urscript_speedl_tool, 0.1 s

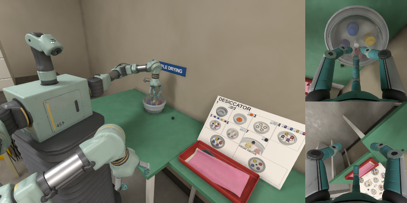R -60 480 379, 18 92 35, 44 -39 81, 80, tips 0 -48 147, 41 24 147, -42 24 147. L 31 487 1116, 0 100 0, -18 0 98, 21, tips 0 21 146, 17 -10 146, -13 -8 146. Base. Camera 616, 1 44 90, 100 -3 0

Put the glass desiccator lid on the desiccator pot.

speedl(in_tool([0.000, 0.000, 0.000, 0.00, 0.00, 0.00]), a=5) # right
rq_move(111) # right
set_thumb([0.000, 0.000, 0.000]) # right
set_index([0.000, 0.000, 0.000]) # right
set_middle([0.000, 0.000, 0.000]) # right
speedl(in_tool([-0.004, 0.002, 0.021, 0.00, 0.00, 0.00]), a=5) # left
rq_move(244) # left
set_thumb([0.000, 0.000, 0.000]) # left
set_index([0.000, 0.000, 0.000]) # left
set_middle([0.000, 0.000, 0.000]) # left
set_base([0.000, 0.000, 0.00])
